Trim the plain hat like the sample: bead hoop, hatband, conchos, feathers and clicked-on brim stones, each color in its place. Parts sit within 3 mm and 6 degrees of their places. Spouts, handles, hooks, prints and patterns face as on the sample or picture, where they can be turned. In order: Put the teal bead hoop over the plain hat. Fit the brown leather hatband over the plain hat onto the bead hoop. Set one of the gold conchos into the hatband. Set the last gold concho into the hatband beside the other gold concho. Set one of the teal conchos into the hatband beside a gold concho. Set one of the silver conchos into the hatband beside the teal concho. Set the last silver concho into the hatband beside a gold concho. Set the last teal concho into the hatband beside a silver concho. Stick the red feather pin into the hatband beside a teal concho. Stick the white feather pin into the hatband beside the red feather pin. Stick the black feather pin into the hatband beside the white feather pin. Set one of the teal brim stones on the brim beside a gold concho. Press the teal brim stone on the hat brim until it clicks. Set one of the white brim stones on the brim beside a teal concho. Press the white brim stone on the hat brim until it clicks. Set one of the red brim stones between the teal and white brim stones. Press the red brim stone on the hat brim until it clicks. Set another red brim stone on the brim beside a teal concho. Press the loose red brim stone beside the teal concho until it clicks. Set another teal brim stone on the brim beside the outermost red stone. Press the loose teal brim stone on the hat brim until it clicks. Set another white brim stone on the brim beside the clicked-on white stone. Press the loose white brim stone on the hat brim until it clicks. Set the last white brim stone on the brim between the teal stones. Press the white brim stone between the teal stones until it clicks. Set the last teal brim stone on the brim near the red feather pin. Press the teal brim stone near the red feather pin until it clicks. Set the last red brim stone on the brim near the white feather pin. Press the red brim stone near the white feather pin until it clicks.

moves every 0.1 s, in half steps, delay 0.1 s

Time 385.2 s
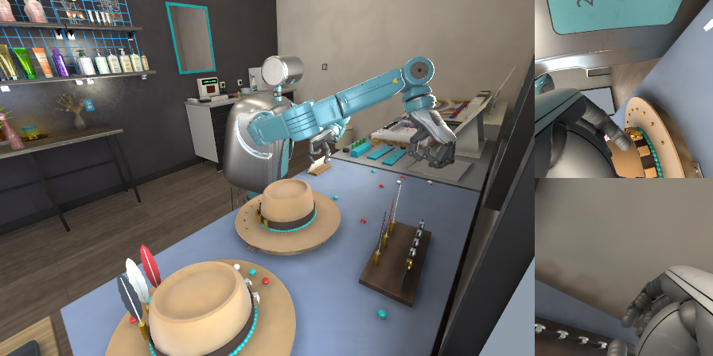C527 R597569390487598511546516413007t518531607i518563608m506543574e522541411 L549601483495566425600505497021t515478624i515428625m507457574e586598579

R500500500
hold
hold
hold
R496508495498506499500
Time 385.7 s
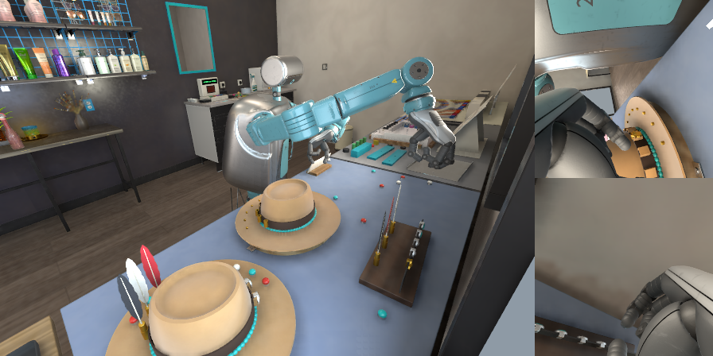C527 R596569390487598511546516413007t518531607i518563608m506543574e522541411 L549601483495566425600504497021t515478624i515428625m507457574e585598579

R492518487498514499500
R487530478498526499500
R483540469498536496500
R477552460495544494500
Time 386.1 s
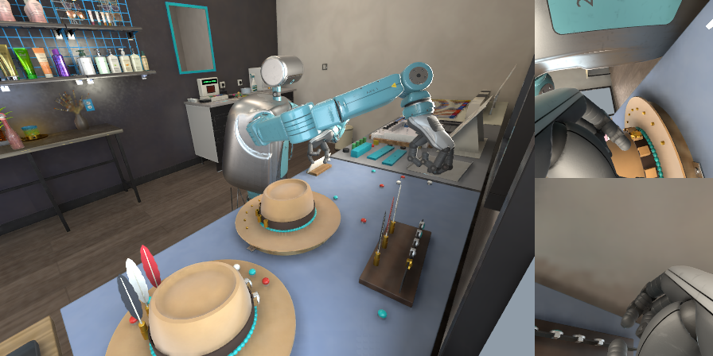C527 R595573387489599512537515408007t518531607i518563608m506543574e521543410 L549601483495566425600504497021t515478624i515428625m507457574e585598579

R474562455494552495500
R472568451492556497500
R472568451492556497500
R472568451491556496500e507520498
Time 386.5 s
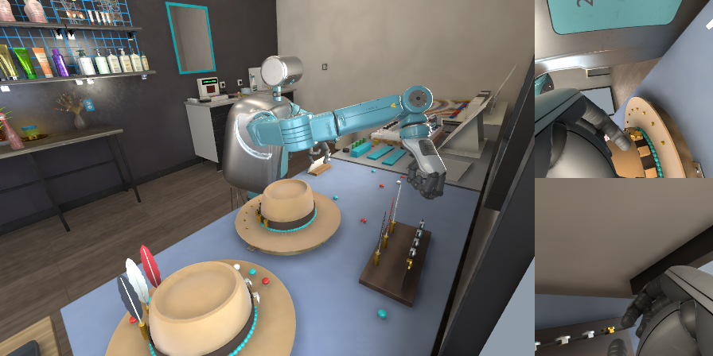C527 R590585378496599510502511401007t518531607i518563608m506543574e519548408 L549601483495566425600504497021t515478624i515428625m507457574e585598579

R474566452491558496500
R475566453491556498500
R474566455492554501500
R477556460493546500500
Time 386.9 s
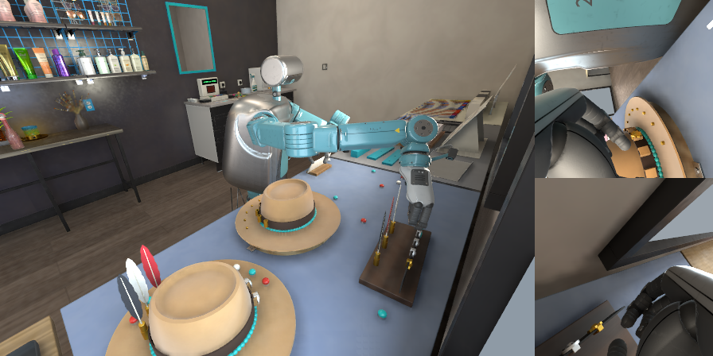C527 R584600367502600505461505408007t518531607i518563608m506543574e522553408 L549601483495566425600504497021t515478624i515428625m507457574e585598579

R481544468493538500500
R487532478494528501500
R494522485497518500500
R498510493
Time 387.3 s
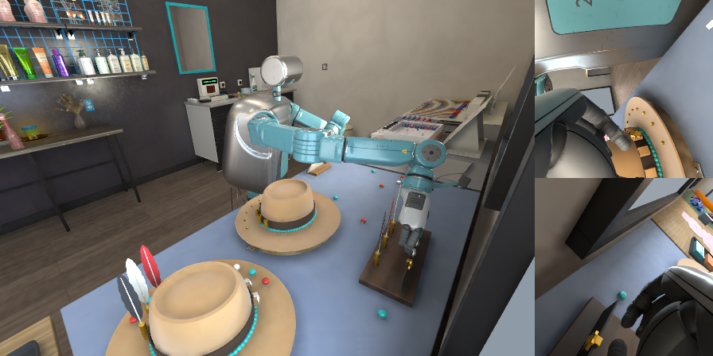C527 R580610360502600499436501423007t518531607i518563608m506543574e528558411 L549601483495566425600504497021t515478624i515428625m507457574e585598579

R498502499500502500500
hold
R500500500
R500502500
R501514498499500502500
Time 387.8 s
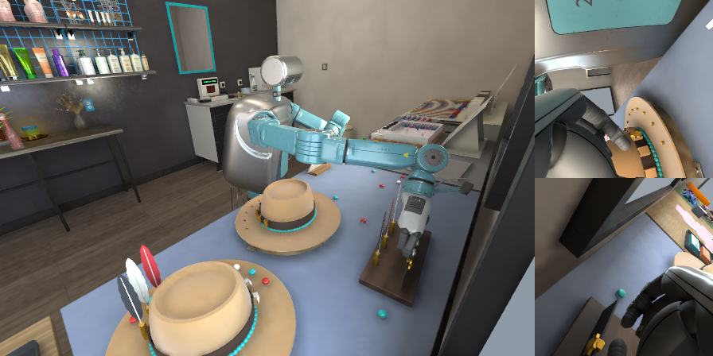C527 R580611359502600499433501425007t518531607i518563608m506543574e530559412 L549601483495566425600504497021t515478624i515428625m507457574e585598579

R501528498
R503534500
R502530501
R502524501
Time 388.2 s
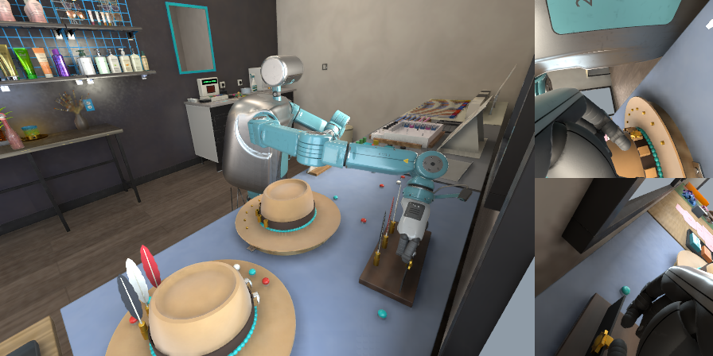C527 R580616359501600499433500425007t518531607i518563608m506543574e531562412 L549601483495566425600504497021t515478624i515428625m507457574e585598579

R500518500
R500510500
hold
Ri499500500
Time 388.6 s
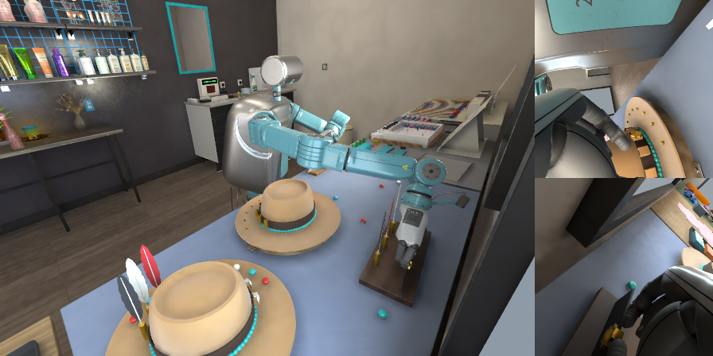C527 R580620359502600498433500425007t518531607i518563608m506543574e531563412 L549601483495566425600504497021t515478624i515428625m507457574e585598579

hold
Rt500503500i500497500
Rt500505500i501495500
hold
Ri501495500
Ri499500500
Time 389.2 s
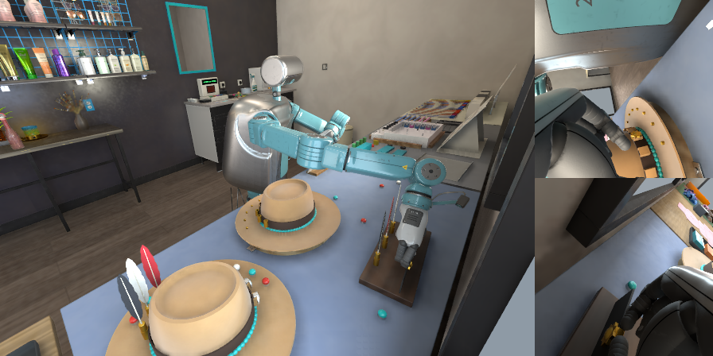C527 R580620359502600498433500425001t518535606i519559607m506543574e531563412 L549601483495566425600504497021t515478624i515428625m507457574e585598579

Rt500502500
Rt500499499i500498499
Rt500500499i501496499m500500498
Rm500500497 L503500500
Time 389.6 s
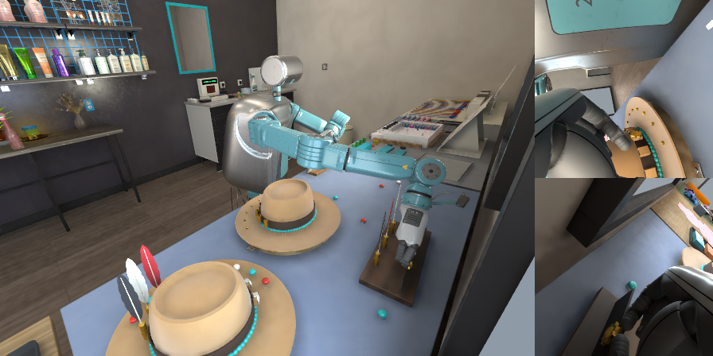C527 R580620359502600498433500425000t518536606i518559608m506543574e531563412 L549601483495566425600504497021t515478624i515428625m507457574e585598579

R500494500t500502499i500496499m500500497 L515496504
R500486500m500500497 L531494506
R500480500t500503499i500497499m500500497 L553488510498498499500
R500478500t501504499i501496499m500500497 L572482515
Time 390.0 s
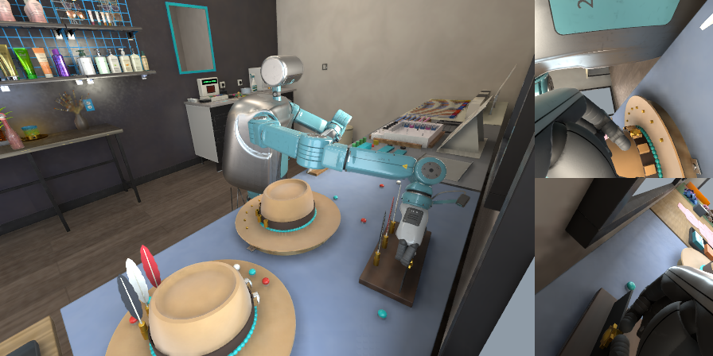C527 R580618359502600499433500425000t518535606i519556607m506543570e531563412 L552600484495566425600504497021t515478624i515428625m507457574e586597580

R500470500t501505498i501496498m500500497 L591480519500498497500
R500458500t501506497i501495497m500500497 L605476520500498497500
R500436500i501494497e504466501 L613474523500496497500
R502414501m500501498e508456506 L613474523500496497500
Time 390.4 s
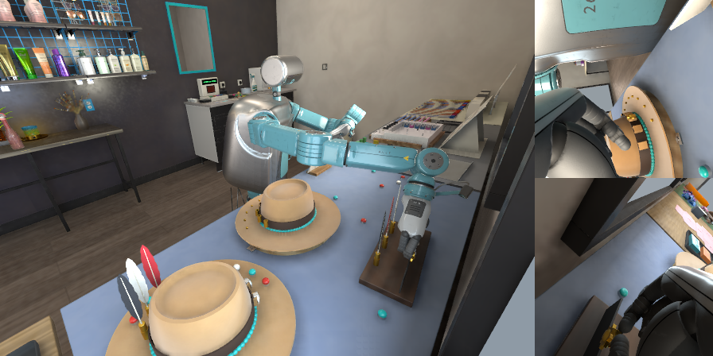C527 R580612359502600499433500425000t518536606i519556608m506543566e530560412 L571596487497565424600503499021t515478624i515428625m507457574e588593583

R502394501m500501498e512452511 L611474522500496497500
R500386500e518450519 L607474521500496497500
R498396499e523454523 L597480518
R499412502e528460526 L579482515500498497500
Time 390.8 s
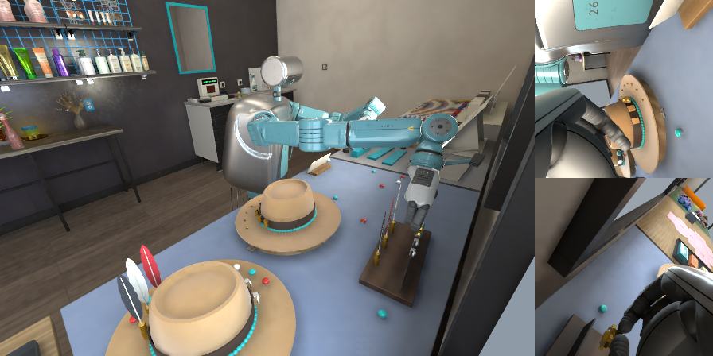C527 R580591359502600499433500425000t518536606i519556608m506544564e532550414 L595590492500565424600502501021t515478624i515428625m507457574e591585584

R500438500e527472528 L556490510e507470490
R500460500 L535490507500498497500
R500482500499502502500 L519500505
L507496500
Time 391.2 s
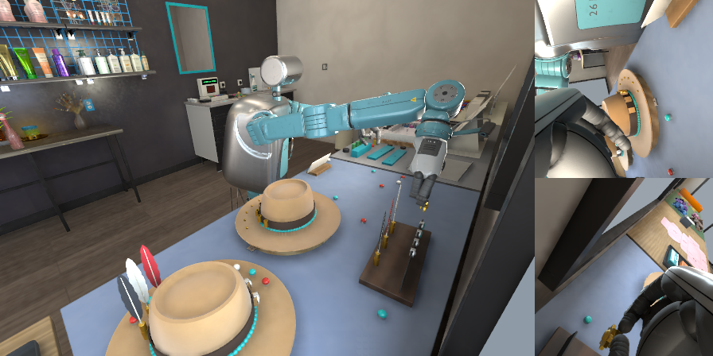C527 R580576359502600499433500425000t518536606i519556608m506544564e537544420 L607588495501564423600501502021t515478624i515428625m507457574e593579581

hold
hold
hold
hold
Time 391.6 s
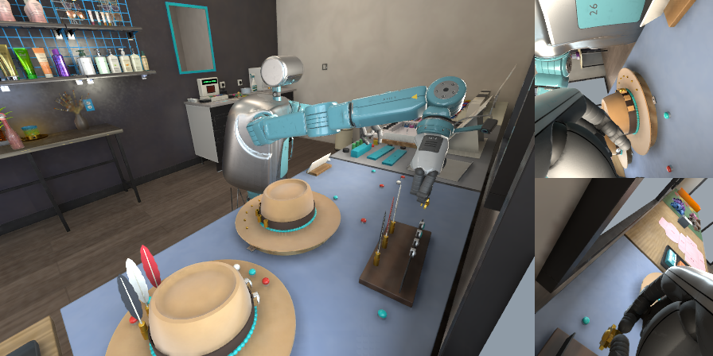C527 R580575359501600499433500426000t518536606i519556608m506544564e538543420 L608587495501564423600500502021t515478624i515428625m507457574e593578581

hold
L498500499
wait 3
B496499498
B486496492
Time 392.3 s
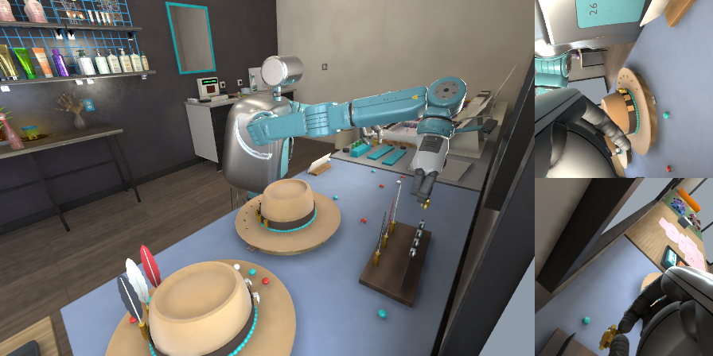C527 R580576359501600498433500426000t518536606i519556608m506544564e538543420 L608587495502564423600500502021t515478624i515428625m507457574e593578581

B472493485
B460490478
B451488472
B446487469
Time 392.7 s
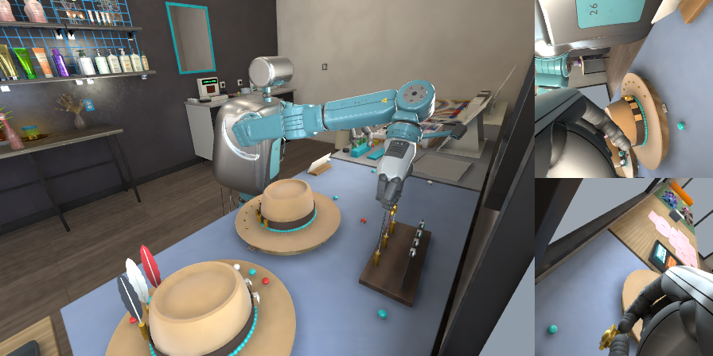C527 R555575354501600498429500430000t518536606i519556608m506544564e521543418 L591587488497564423600500497021t515478624i515428625m507457574e583578576

B445487469
Rt500505498i501494496m500501499 B449488471
B457490476
B468492482
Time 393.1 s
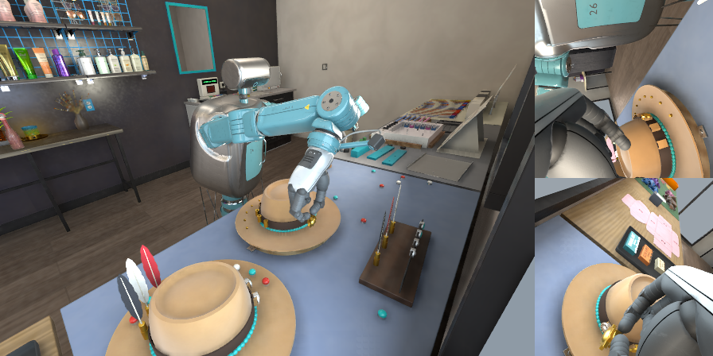C527 R513575348501600498423500437000t518535606i519556608m506545563e484543415 L561587478490564424599500487021t515478624i515428625m507457574e561578566

B482495489
hold
hold
hold
